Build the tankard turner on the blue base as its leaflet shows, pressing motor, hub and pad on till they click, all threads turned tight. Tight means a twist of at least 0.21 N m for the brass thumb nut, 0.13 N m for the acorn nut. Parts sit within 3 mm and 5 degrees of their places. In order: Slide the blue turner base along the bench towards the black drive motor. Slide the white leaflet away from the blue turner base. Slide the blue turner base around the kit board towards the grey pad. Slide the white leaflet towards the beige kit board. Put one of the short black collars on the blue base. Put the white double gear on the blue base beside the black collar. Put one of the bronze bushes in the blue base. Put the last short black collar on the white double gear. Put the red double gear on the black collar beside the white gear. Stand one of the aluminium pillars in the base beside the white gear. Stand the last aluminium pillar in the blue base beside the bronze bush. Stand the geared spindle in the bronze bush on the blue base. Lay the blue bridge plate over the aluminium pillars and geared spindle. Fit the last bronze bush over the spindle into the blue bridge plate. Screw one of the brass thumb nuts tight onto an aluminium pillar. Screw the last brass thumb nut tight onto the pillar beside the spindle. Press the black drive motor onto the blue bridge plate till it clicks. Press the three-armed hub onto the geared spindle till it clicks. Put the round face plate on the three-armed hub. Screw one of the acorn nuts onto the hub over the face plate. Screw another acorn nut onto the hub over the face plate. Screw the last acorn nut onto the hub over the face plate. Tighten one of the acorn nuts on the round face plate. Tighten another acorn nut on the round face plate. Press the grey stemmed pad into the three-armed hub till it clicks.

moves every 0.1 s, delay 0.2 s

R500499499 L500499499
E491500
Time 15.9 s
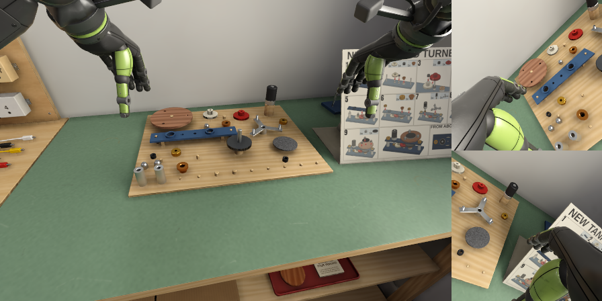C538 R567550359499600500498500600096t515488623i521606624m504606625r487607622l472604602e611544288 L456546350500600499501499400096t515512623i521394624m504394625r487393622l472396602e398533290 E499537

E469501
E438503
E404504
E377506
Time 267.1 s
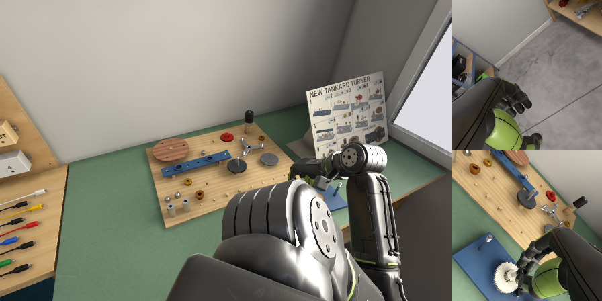C540 R552627354500600500442500581006t514535624i523555625m506558625r490543556l478542550e564618274 L408579120500600500590500543041t515481624i521425625m504425625r487425621l472424609e479582104 E430540

hold
R499500502
hold
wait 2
R499501501501500500500
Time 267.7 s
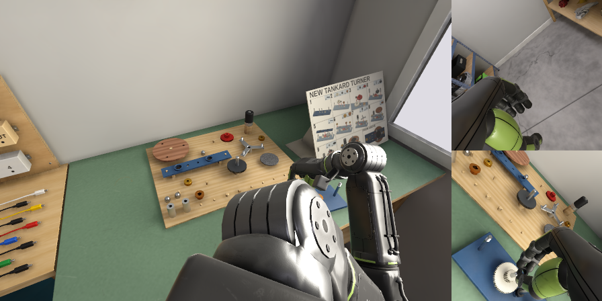C540 R552627354500600500442500581006t514535624i523555625m506558625r490543556l478542550e564618274 L408580120500600500590500543041t515481624i521425625m504425625r487425621l472424609e479582104 E430540

R499504500502501501500
R499505499503501502500
R499505499502500502500
R499505500
R499506501
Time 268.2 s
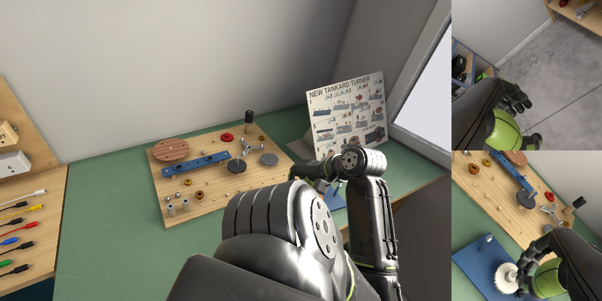C540 R552629354498600503442497582006t514535624i523555625m506558625r490543556l478542550e562619271 L408580120500600500590500543041t515481624i521425625m504425625r487425621l472424609e479582104 E430540

R500506501t500514495
R499506501
R499506501
R499506501
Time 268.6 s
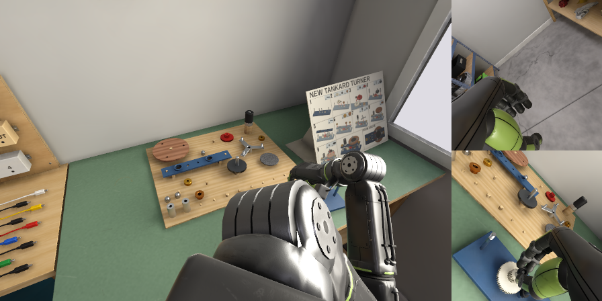C540 R552631353498600503442496582007t514535624i523555625m506558625r490543556l478542550e561620271 L408580120500600500590500543041t515481624i521425625m504425625r487425621l472424609e479582104 E430540

R499505501
R500505501
R500506501e493505500
R499506501e491507501
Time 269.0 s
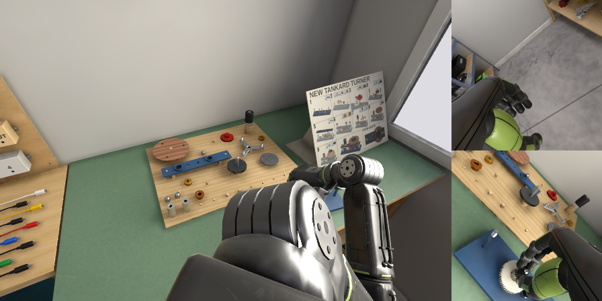C540 R552634353498600503442496582007t514535624i523555625m506558625r490543556l478542550e560621270 L408580120500600500590500543041t515481624i521425625m504425625r487425621l472424609e479582104 E430540

R499505501500500500500e493505501
R500499501e503498498
R500499501
hold
